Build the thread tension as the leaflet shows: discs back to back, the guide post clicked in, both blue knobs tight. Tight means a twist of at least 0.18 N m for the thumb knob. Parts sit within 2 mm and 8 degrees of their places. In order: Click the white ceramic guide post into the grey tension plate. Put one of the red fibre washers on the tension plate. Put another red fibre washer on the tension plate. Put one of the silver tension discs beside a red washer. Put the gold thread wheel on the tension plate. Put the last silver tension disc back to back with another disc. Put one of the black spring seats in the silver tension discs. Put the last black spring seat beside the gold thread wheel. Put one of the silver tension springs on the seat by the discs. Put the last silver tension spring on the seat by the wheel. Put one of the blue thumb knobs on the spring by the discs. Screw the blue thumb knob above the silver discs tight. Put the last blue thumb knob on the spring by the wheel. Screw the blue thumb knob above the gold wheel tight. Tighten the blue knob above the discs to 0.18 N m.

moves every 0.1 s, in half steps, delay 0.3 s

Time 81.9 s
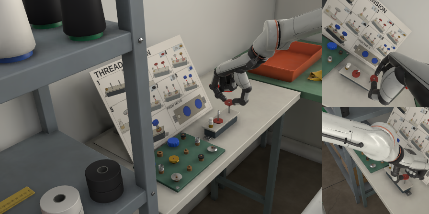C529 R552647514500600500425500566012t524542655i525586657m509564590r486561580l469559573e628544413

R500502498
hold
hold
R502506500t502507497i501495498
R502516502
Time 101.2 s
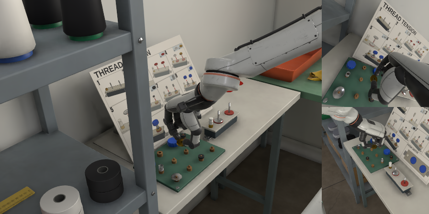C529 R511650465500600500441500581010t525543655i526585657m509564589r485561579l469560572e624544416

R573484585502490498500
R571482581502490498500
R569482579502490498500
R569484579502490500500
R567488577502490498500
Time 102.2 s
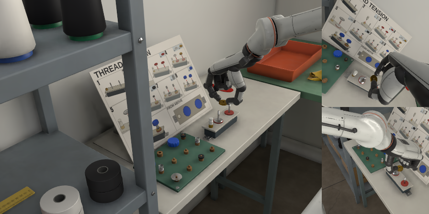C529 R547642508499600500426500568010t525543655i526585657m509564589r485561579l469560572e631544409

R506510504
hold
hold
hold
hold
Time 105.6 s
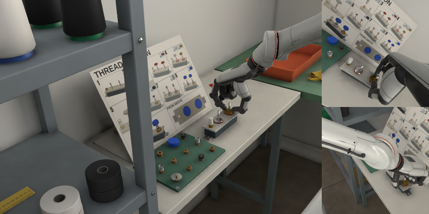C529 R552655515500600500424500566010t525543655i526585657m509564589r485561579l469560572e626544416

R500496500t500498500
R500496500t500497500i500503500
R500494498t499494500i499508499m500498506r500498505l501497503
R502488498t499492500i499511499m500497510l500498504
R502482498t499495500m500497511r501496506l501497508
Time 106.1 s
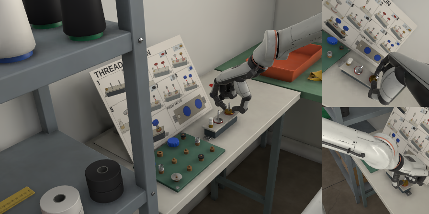C529 R552654515500600500425500566011t525542655i525586657m509564589r485561579l469560572e626544416

R498476496t500499500i499504500m500500509r500499507l501499505
R493470487500498500500t500501500m500501506r500499506
R482468471500492500500r500500506l501500502
R469472452500490500500m500500502r500500503l500500502
R458482433500488500500r500500503l500500502
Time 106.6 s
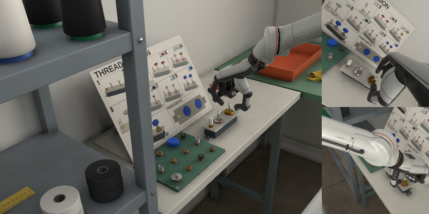C529 R552651514500600500425500566023t524535655i524597656m509561601r486557587l469556580e627544414

R451494423498486500500l500500502
R448500414498484500500
R446504412498484500500l501499502
R444510410498484502500
R444512412498484502500
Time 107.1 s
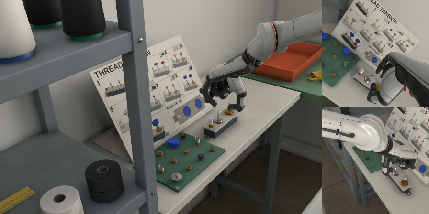C529 R543645500500600501419500558022t524536655i524597656m509561605r486557593l469556583e632544408

R446510412498484502500
R446510412498484502500
R444510410496482502500
R446510412496484502500
R446510412498484504500
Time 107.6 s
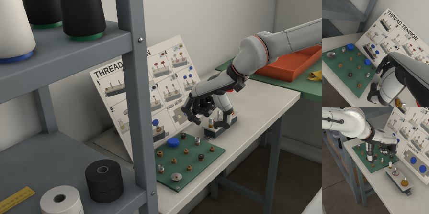C529 R528647476501600501411500546022t524536655i524597656m509561605r486557594l470555584e637545408

R446512412498484504500
R447514416496484502500
R453514427496486502500
R462516439496490502500
R471516452498492502500
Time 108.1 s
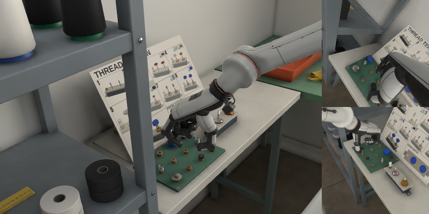C529 R513651452501600502405500531022t524536655i524597656m509561605r486557594l470555584e634544413

R484516473
R493516487
R498510496
R502504500498500502500
hold
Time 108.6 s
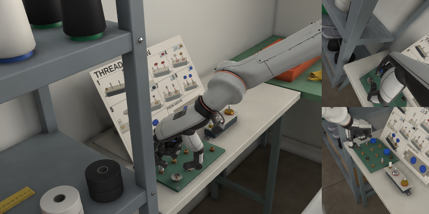C529 R504654438501600501403501523022t524536655i524597656m509561605r486557594l470555584e627544416

R502498500
R502500500
R502506500
R504514500500498500500
R504518498
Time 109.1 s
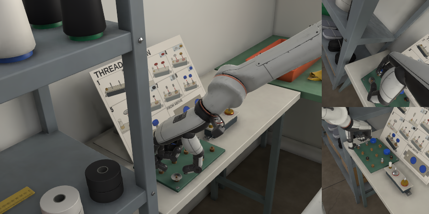C529 R503656437500600500403500523022t524536655i524597656m509561605r486557594l470555584e626544416

R502516500
R500512500
R500510500
R502504500
hold
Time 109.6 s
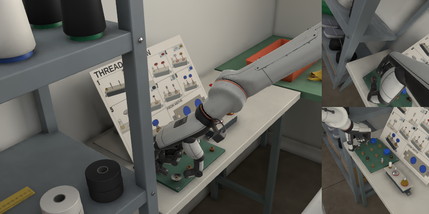C529 R504660436500600500402500522022t524536655i524597656m509561605r486557594l470555584e625544416

hold
R502500502t500505500i500495500
R502500504
Ri500495500
Ri501495500
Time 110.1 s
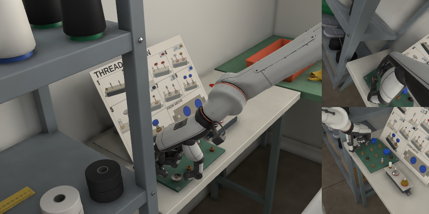C529 R503662436500600500402500522022t524536655i524597656m509561605r486557594l470555584e624544416

Rt500502500i500495500
Ri500495500
Rt500503500i500495500
Rt500503500i501495500
R502500500t500500499i500499499
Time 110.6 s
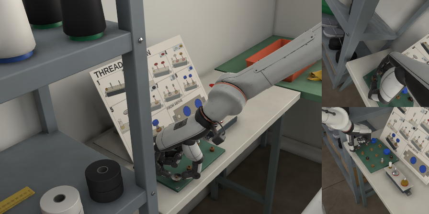C529 R504662437500600500402500522012t524542655i525589657m509561605r486557594l470555584e624544416

Rt501502499i501497498m500500498r500500498l500500498
Rt501502499m500500496r500500496l501500496
Rt501504499i501496499m500500495r500500496
Rm500500495r500500496l501501496
Rm500500496r500501496
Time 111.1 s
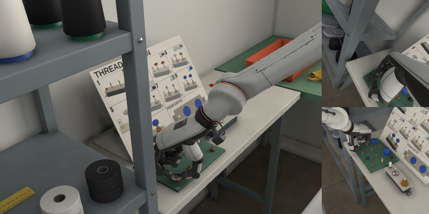C529 R504662437500600500402500522010t524543654i525586656m509562604r486557593l470555583e624544416

Rm500501496l500501497
R502500500i500497499r500501497l500501498
R502496500
R502490500t500504499r499502498
R502482500
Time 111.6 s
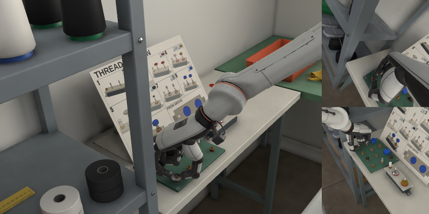C529 R504661437500600500402500522009t525543654i526586656m509562597r486557587l470557578e624544416

R502476502t500505498i501495498m500500497r500501497l500501498
R505470510500502500500t500506498i501493498m500501496r500501497l500501497
R513468521500504500500
R524470538500508500500t500507498i501493497m500501497r500501497l500501498
R533472554500514500500
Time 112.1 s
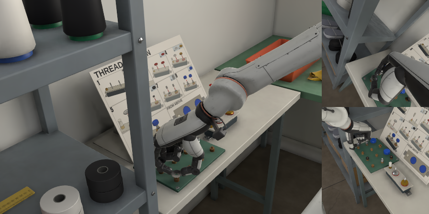C529 R504658437500600500402500522009t525543655i525586657m509563594r486559584l469558576e626544416

R543474573500518500500m500500498r500502498l500501499
R550476588500520498500
R552480592500520498500
R554482594502520498500
R556482592502520498500
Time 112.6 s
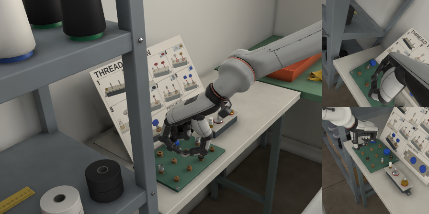C529 R512650451499600499406499533010t524543655i525585657m509564590r486561580l468559573e634544413

R556484594502520498500
R556484594502520496500
R556484596502522496500
R554486592502522498500
R551490584502518498500
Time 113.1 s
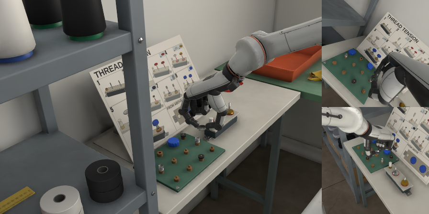C529 R525645474499600499413500549010t524543655i525585657m509564590r486561580l468560573e637545408

R541496571504516496500
R532502556504512496500
R522510536502506498500
R511512517502502498500
R504510506
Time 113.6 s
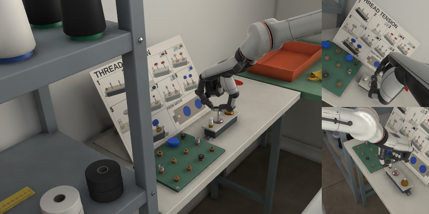C529 R538642496499600499423500564010t524543655i525585657m509564590r486561580l468560573e633545408

R502504502
hold
hold
hold
R502502500
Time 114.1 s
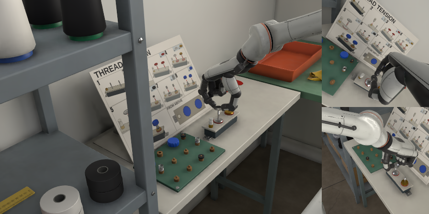C529 R541645502500600500425500566010t524543655i525585657m509564590r486561580l468560573e631544409

R502506500
R500506500
R500506500
R502504500
R502504500
R500506500
